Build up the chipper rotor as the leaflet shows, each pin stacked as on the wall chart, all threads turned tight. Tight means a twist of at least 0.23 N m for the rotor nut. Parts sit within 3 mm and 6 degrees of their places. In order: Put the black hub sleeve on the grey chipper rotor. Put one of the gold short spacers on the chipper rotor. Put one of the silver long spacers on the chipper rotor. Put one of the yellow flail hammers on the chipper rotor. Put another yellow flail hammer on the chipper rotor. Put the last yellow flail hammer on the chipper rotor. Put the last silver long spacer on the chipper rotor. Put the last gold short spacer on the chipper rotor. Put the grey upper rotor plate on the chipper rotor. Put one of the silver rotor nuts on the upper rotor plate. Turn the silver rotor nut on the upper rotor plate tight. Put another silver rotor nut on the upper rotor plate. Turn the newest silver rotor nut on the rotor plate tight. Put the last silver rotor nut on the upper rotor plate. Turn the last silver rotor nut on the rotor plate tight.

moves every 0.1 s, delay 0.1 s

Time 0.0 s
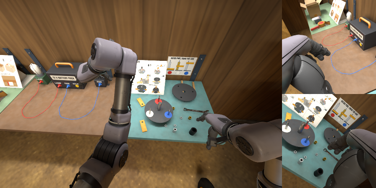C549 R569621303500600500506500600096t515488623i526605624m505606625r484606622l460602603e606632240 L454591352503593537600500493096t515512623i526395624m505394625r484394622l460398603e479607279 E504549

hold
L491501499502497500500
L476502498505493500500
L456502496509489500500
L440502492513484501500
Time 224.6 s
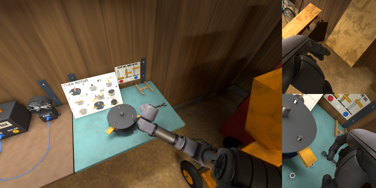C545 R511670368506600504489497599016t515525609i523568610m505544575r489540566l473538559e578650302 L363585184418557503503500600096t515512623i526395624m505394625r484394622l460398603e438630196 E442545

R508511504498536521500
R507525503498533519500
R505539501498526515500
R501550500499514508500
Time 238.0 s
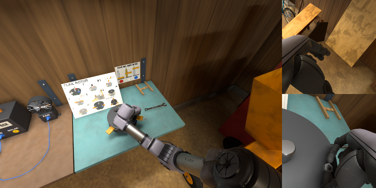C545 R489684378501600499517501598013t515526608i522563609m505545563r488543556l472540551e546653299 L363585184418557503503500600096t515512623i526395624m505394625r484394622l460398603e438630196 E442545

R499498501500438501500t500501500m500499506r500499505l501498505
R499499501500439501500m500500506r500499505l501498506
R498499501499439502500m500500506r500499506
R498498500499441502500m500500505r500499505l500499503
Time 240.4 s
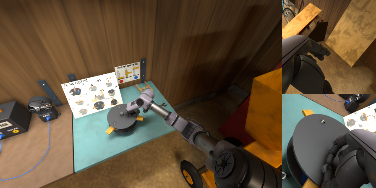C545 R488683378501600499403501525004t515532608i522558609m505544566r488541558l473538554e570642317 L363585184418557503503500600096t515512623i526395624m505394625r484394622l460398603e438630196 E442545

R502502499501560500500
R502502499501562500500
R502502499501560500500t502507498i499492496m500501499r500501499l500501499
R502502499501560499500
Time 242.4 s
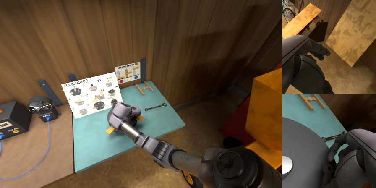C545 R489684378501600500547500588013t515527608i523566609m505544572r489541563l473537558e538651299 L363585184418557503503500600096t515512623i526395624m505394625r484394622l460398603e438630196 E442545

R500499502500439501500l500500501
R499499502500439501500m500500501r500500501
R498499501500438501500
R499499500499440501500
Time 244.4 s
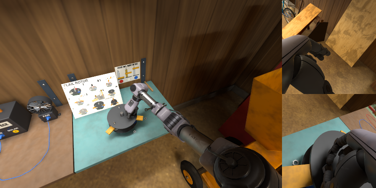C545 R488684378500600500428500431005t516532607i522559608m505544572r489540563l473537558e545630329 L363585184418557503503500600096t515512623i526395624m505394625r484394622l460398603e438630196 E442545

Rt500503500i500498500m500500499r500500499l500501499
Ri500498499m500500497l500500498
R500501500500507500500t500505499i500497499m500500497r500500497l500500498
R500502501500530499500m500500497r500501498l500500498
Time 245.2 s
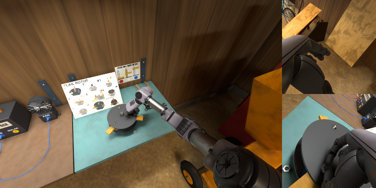C545 R488683379502600500400502497004t515532608i522559609m505544568r488542561l473538555e568639321 L363585184418557503503500600096t515512623i526395624m505394625r484394622l460398603e438630196 E442545

R501502499501557501500t501507497i499493496m500501498r500500498l500501498
R501502499501560501500
R501502499501560501500t501508497i499492496m500500497r500501498l500501498
R501501499501562500500
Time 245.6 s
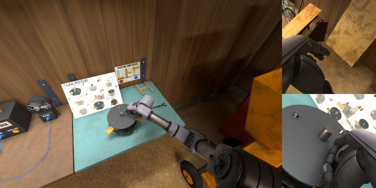C545 R489684379500600499432501573005t515532608i522559609m505545566r488542558l472540553e565649307 L363585184418557503503500600096t515512623i526395624m505394625r484394622l460398603e438630196 E442545

R501501499501561499500
R501502499500561499500t502508497m500501499r500501498l500500499
R500502499500561499500
R500502498500562498500
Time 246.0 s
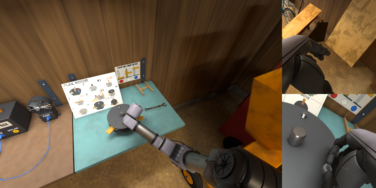C545 R489684378499600499514501599005t515532608i522558609m505545563r488543556l472540552e542652299 L363585184418557502503500600096t515512623i526395624m505394625r484394622l460398603e438630196 E442545

R500501498501559498500t502507498i500495497
R499501498501543498500t501502499i500498499
R500501499500525499500t500499500i500501500r500500501
R500501500500506499500
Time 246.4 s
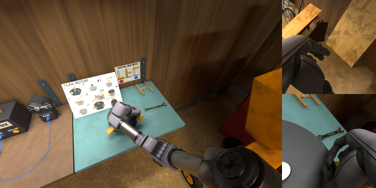C545 R489684377500600500576500565005t515532607i522558609m505545563r488543556l472540551e525645302 L363585184418557502503500600096t515512623i526395624m505394625r484394622l460398603e438630196 E442545

R500501500500488499500t500498500i500501500
R500501501500466500500i500502500
R501501502500449501500t500497500i500504500
R501500501500442500500t500496500i500505500
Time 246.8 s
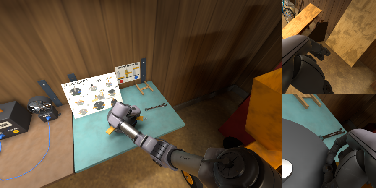C545 R489684378500600500553500585008t515530607i522560609m505545563r488543557l472540551e536651299 L363585184418557503503500600096t515512623i526395624m505394625r484394622l460398603e438630196 E442545

R500499501500440500500m500500501l500500501
R499499502500439501500t500499500i500503500m500499504r500498503l500499503
R499499502500439501500t501501501m500500506r500499505l500499504
R499499501500438501500t501501501m500500506r500499505l500499505
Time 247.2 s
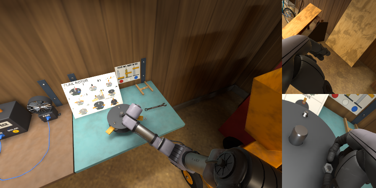C545 R489684378501600500468501595013t515526607i523565609m505544566r488542558l473539553e559652304 L363585184418557503503500600096t515512623i526395624m505394625r484394622l460398603e438629196 E442545

R498499500499439502500m500500505r500499505l500499504
R498499500499440502500m500499504r500499504l500499504
R498498500499441502500m500499503r500499503
R498498500499441501500
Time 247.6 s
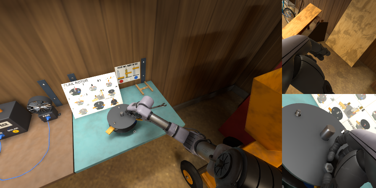C545 R488685378502600501407501536013t516527608i523566609m505544573r489541565l473538559e570641318 L363585184418557503503500600096t515512623i526395624m505394625r484394622l460398603e438630196 E442545

R498498500498441501500m500500501
R498498500498442501500
R498498499499442501500t500501500
R498498497499458501500t500504500i500496500
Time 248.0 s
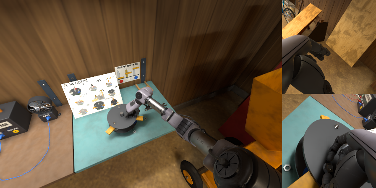C545 R488684378501600501412501453013t516527608i523566609m505544574r489540565l473538559e551633328 L363585184418557502503500600096t515512623i526395624m505394625r484394622l460398603e438630196 E442545

R499498497498481500500t500504500
Rt500504500i500496500
R500500500t500498500i500496500
Rt500498500i500499500
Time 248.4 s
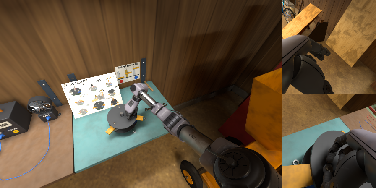C545 R488684378500600500428500431007t515531608i522561609m505544574r489540565l473538559e544630329 L363585184418557502503500600096t515512623i526395624m505394625r484394622l460398603e438630196 E442545

Rt500501499i500498499m500500499r500500499l500500499
Rt501508497i500494497m500500497r500500497l500500497
Rt501509497i499493497
Rt501506498i500496498m500500497r500500497l500500498
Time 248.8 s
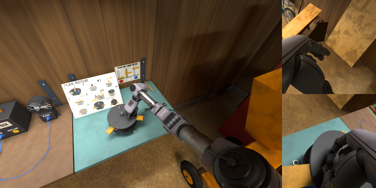C545 R488684378500600499428500431005t515532608i522559608m505544572r489540563l473538557e544630329 L363585184418557503503500600096t515512623i526395624m505394625r484394622l460398603e438630196 E442545

R500500500500502500500t501507498i500495498m500500497r500500497l500500498
R500501501501521500500i500494498m500500497l500500498
R501501502501544500500t501508497i499493497m500500497r500500497l500500498
R502501500500556500500
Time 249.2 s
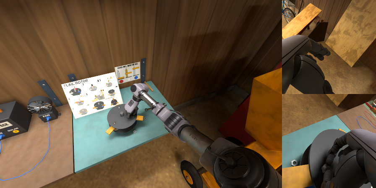C545 R487684378501600500415501447004t516532608i522559609m505544568r489540560l473538555e555634327 L363585184418557503503500600096t515512623i526395624m505394625r484394622l460398603e438630196 E442545

R502501500500559500500m500500497r500501497l500501498
R502502500500558501500
R501502499500557501500i499492496m500500497l500501498
R501502499501560501500m500501498r500501499
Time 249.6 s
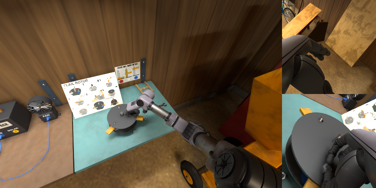C545 R488684379501600499404501529004t515532608i522559609m505544565r488541557l473539553e570643317 L363585184418557503503500600096t515512623i526395624m505394625r484394622l460398603e438630196 E442545

R501502499501561500500
R501501499501561500500m500501499r500501499l500501499
R501501499501561500500
R501501499501562499500
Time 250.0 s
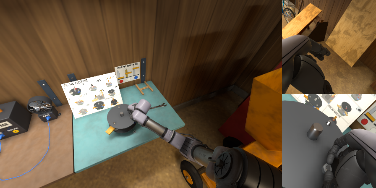C545 R489684379500600499462501592005t515532608i522558609m505545563r488542556l472540551e556653302 L363585184418557502503500600096t515512623i526395624m505394625r484394622l460398603e438630196 E442545

R500502499500561499500
R500502498500562499500
R500501498500562498500
R499501498500549498500t501504499i500497499
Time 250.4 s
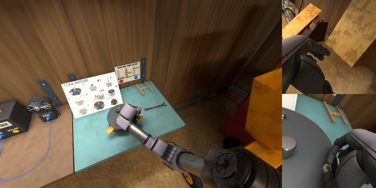C545 R489684378499600499549501587005t514531608i522558609m505545563r488542556l472540551e532649300 L363585184418557502503500600096t515512623i526395624m505394625r484394622l460398603e438630196 E442545

R499501499501532498500t501500500i500499500
R500501499500513499500t500499500i500501500
R500501500500496499500
R500501500500491499500t500498500i500502500
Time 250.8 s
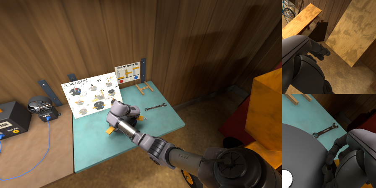C545 R489684378500600500577500563006t514531608i522559609m505545563r488542556l472540551e526646302 L363585184418557502503500600096t515512623i526395624m505394625r484394622l460398603e438630196 E442545

R500500500500494500500t500497500i500502500
Rt500495500i500504500
Rt500497500i500504500m500500501r500500501l500500501
Rt501499500i500504500m500499505r500499505l500499504
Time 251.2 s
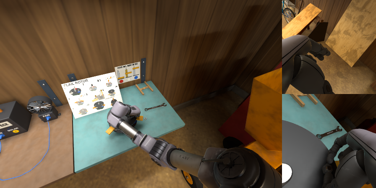C545 R489684378500600500572500569012t514527608i522562609m505545563r488542556l472540551e527646301 L363585184418557503503500600096t515512623i526395624m505394625r484394622l460398603e438630196 E442545

R500500500500485500500t501500501m500500506r500497506l501498505
R500500501500461500500m500500506r500498507l501498506
R502502501500444500500i500501501m500500506r500499505
R501501501500439500500m500499505l500500503
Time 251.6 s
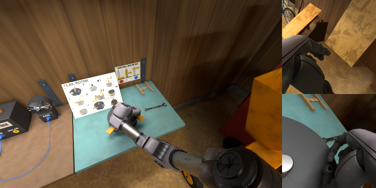C545 R489684378500600500542500591013t515527608i523565609m505545570r489540563l473538557e539652299 L363585184418557503503500600096t515512623i526395624m505394625r484394622l460398603e438630196 E442545

R499499502500439501500r500500502
R498499502500439501500
R499499501500438501500m500500501
R499499500499440501500
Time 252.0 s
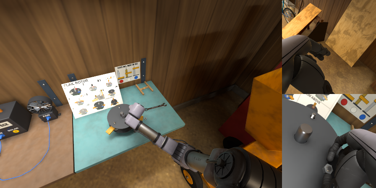C545 R489684379502600500456501590013t515526609i523566610m505544574r489540566l473538559e562651305 L363585184418557503503500600096t515512623i526395624m505394625r484394622l460398603e438630196 E442545

R498499500499439502500
R498499500499440502500
R499499500499442501500
R498498500499442501500
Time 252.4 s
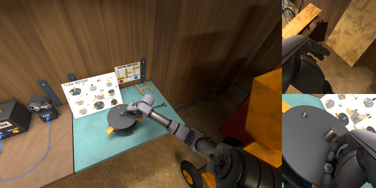C545 R488685378502600501403502524013t515526609i523566610m505544574r489540566l473538559e569640320 L363585184418557502503500600096t515512623i526395624m505394625r484394622l460398603e438630196 E442545

R498498500498441501500
R499499499498440501500
R498498498499451501500t501503500i500496500
R498498497499473501500t501505500i500495500
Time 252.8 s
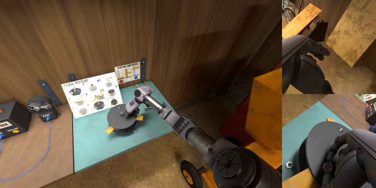C545 R488684378500600501418500442013t515527609i523566610m505544574r489540566l473538559e548631328 L363585184418557502503500600096t515512623i526395624m505394625r484394622l460398603e438630196 E442545

Ri499495500
Rt500503500i500496500
Rt500498499i500499499
Rt500500499i500497498m500500499r500500499l500500499
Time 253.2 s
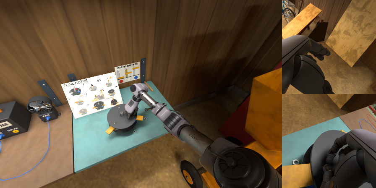C545 R488684378500600500427500431006t516531609i522560610m505544574r489540566l473538559e545630329 L363585184418557502503500600096t515512623i526395624m505394625r484394622l460398603e438630196 E442545

Rt501504498i500495497m500500497r500500497l500500497
Rt501508497i499492496
R500500501500511499500t501506498i500495498m500500497r500500497l500500498
R500500502500535499500t500506498i499494497m500500497r500500497l500500498
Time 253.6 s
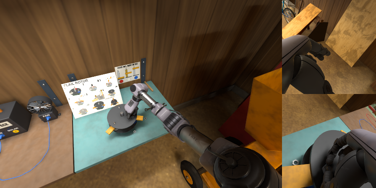C545 R488684378500600500426500433005t516531608i522558609m505544572r489540563l473538557e546631329 L363585184418557502503500600096t515512623i526395624m505394625r484394622l460398603e438630196 E442545

R502501502500552500500t500507498i499493497m500500497l500500498
R502501501500558501500i499492497m500500497r500500497l500500498
R502502500500558501500m500500497l500501498
R502502500501558501500t501507497i499492496m500500497r500501497l500501498
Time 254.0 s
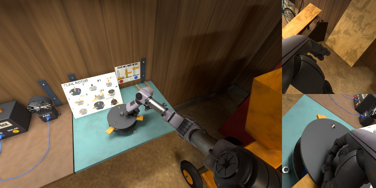C545 R488684378501600500400501501004t515532608i522558609m505544568r489540559l473538554e568639321 L363585184418557503503500600096t515512623i526395624m505394625r484394622l460398603e438630196 E442545

R502502500501557501500
R502502499500559500500m500500497l500501498
R502502499500561500500i500493496r500501499
R502502499501562500500t502506498m500501498
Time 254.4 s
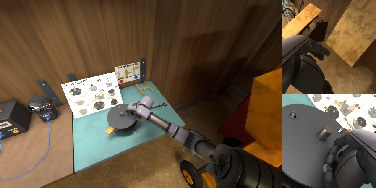C545 R488684379500600499435501576005t515531608i522558609m505544564r488541557l472539552e563650307 L363585184418557503503500600096t515512623i526395624m505394625r484394622l460398603e438630196 E442545

R502502498501561499500r500501499l500501499
R501502498500562498500r500501499
R500502498500561498500
R500502498500561499500
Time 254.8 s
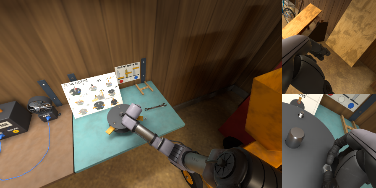C545 R489684378499600499519501598005t515531608i522558609m505545563r488542556l472540551e540652299 L363585184418557502503500600096t515512623i526395624m505394625r484394622l460398603e438630196 E442545

R499501498500557499500t501505499i500495498
R499501498500539498500t501501500i500499500
R499501499500520498500t501500500i500501500
R500501499500501499500t501499500
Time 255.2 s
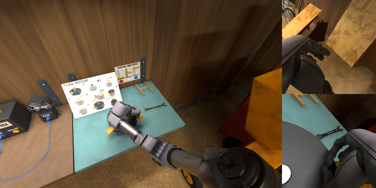C545 R489684378499600500577501564005t515531608i522558609m505545563r488543556l472540551e525645302 L363585184418557502503500600096t515512623i526395624m505394625r484394622l460398603e438630196 E442545

R500501500500484499500t500498500i500502500
R501502501500463500500
R500501501500447500500t500496500i501504500
R501500501500440500500i501507500m500499504r500499504l500499503
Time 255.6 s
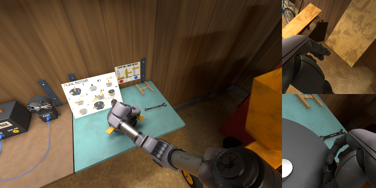C545 R489684378500600500550500587008t515529608i522560609m505545563r488543556l472540551e537651299 L363585184418557503503500600096t515512623i526395624m505394625r484394622l460398603e438630196 E442545

R500500501500440500500t500498500m500499506r500499505l501497505
R499499502500438501500i500503500m500500506r500499505l501498506
R499499501500439501500m500500506r500499505l500499505
R499499501499438501500m500500505r500499505l500500504
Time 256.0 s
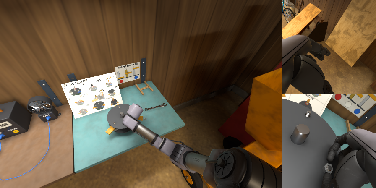C545 R489684378501600500464501593014t515527608i523566609m505544569r488541561l473538556e560652304 L363585184418557503503500600096t515512623i526395624m505394625r484394622l460398603e438629196 E442545

R498499500499439502500r500499504
R498498500499441502500m500500502
R499499500499442501500
R499499501499441501500
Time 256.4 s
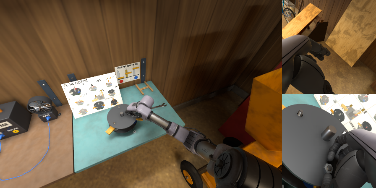C545 R488685378502600501405502531014t515526608i523566609m505544574r489540566l473538559e569641319 L363585184418557503503500600096t515512623i526395624m505394625r484394622l460398603e438630196 E442545

R498498500498442501500
R498498499498440501500
R498498499498443501500t500502500i500499500
R498498498498464501500t500505500i499496500
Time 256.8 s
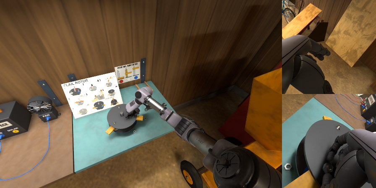C545 R488685378500600501414501449013t515527608i523566609m505544574r489540566l473538559e549632328 L363585184418557502503500600096t515512623i526395624m505394625r484394622l460398603e438630196 E442545

R499498497499485500500
Ri499496500
Ri499495500
Rt500498500i500499500
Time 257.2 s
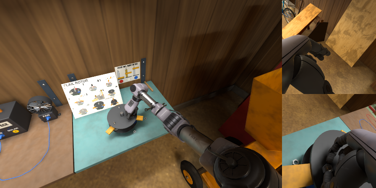C545 R488684378500600500428500431007t515531608i522561609m505544574r489540566l473538559e544630329 L363585184418557502503500600096t515512623i526395624m505394625r484394622l460398603e438630196 E442545

R499500500t501500499i500499499m500500499r500500499l500500499
Rt501504499i500497498m500500497r500500497l500500498
Rt501505499i500495498l500500497
Ri500497499m500500497r500500497
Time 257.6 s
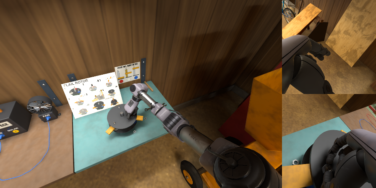C545 R487684378500600500428500431005t516531607i522558608m505544572r489540564l473538558e544630329 L363585184418557503503500600096t515512623i526395624m505394625r484394622l460398603e438630196 E442545

R500501500500504500500i500497499m500500497r500501498l500500498
R501501501500525500500r500501498l500501498
R501501502500547500500
R503502500500557500500t500504499i500496499m500500499
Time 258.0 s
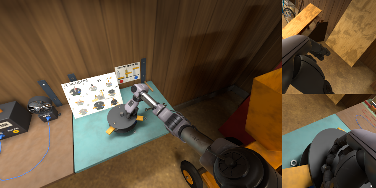C545 R487684378501600500413501451005t516532608i522559609m505544569r489541561l473538555e556635326 L363585184418557503503500600096t515512623i526395624m505394625r484394622l460398603e438630196 E442545

R502501500500559500500
R502501499500559501500t501505498i500494497m500500498r500501498l500500499
R501501499501559501500t501506498i499493497m500500497l500501498
R501501499501559501500t501507497i499492496r500501498
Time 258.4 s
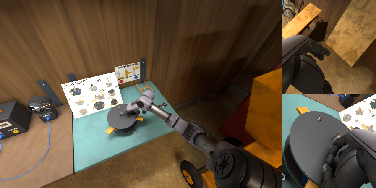C545 R488684379501600499406501534004t515532608i522559609m505544567r488542560l473539554e570643316 L363585184418557503503500600096t515512623i526395624m505394625r484394622l460398603e438630196 E442545

R501501499501560501500
R501501499501560500500t502508497i499491495m500501498r500501498l500500499
R501501499501562499500
R501501499501561499500
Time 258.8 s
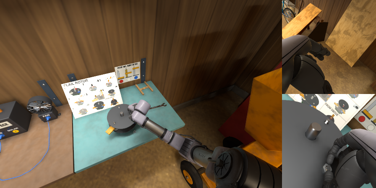C545 R489684379500600499465501594005t515532608i522558609m505544564r488543557l472540552e555653302 L363585184418557502503500600096t515512623i526395624m505394625r484394622l460398603e438630196 E442545

R500501498500563499500
R500501498500561499500i500492496m500500499r500500499l500501499
R499501498500560498500t502507498i500494497
R499501498501547498500t501503499i500497499
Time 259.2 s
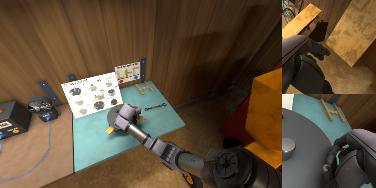C545 R489684378499600499552501585005t515531608i522558609m505545563r488543556l472540551e531649300 L363585184418557502503500600096t515512623i526395624m505394625r484394622l460398603e438630196 E442545

R499501499501529499500t501500500i500501500m500500501r500500501l500499501
R500501500500509499500t501499500
R500501500500492499500t500498500i500501500
R500501501500472500500t500498500i500502500
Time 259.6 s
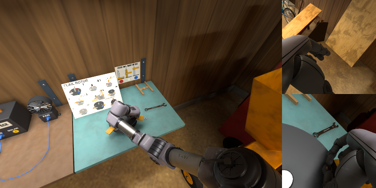C545 R489684378500600500577500564006t515531608i522559609m505545564r488543557l472539552e526646302 L363585184418557502503500600096t515512623i526395624m505394625r484394622l460398603e438630196 E442545

R501501501500455500500t500497500i500503500
R501500501500446500500t500496500i500506500m500499502r500499502l500500501
R500499501500444500500t500498500m500499505r500498504l500499504
R499499502500442501500m500500506r500499505l500498505
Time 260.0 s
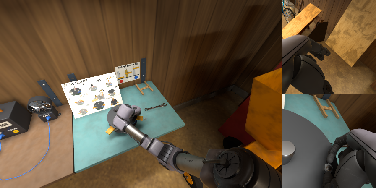C545 R489684378501600499521500598012t515527608i522564609m505544565r488542558l472539553e544653299 L363585184418557503503500600096t515512623i526395624m505394625r484394622l460398603e438630196 E442545

R499499502500442501500m500500506r500499505l500499504
R499499501500442501500m500500505r500499504l500499503
R499499500499444502500r500499503l500500502
R498499500499444502500m500500502
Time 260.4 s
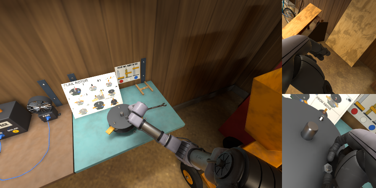C545 R489685378502600500442501581013t515527608i523565609m505544573r489541564l473537558e565649308 L363585184418557503503500600096t515512623i526395624m505394625r484394622l460398603e438630196 E442545

R498498501499444502500l500500501
R499498501500461502500r500500501
R499498500500484502500
R500500499
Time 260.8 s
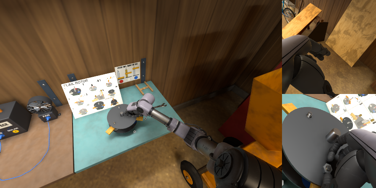C545 R488684379500600501404500529013t515527608i523565609m505544574r489540566l473537559e571642318 L363585184418557503503500600096t515512623i526395624m505394625r484394622l460398603e438630196 E442545

hold
hold
hold
R499502499499494500500
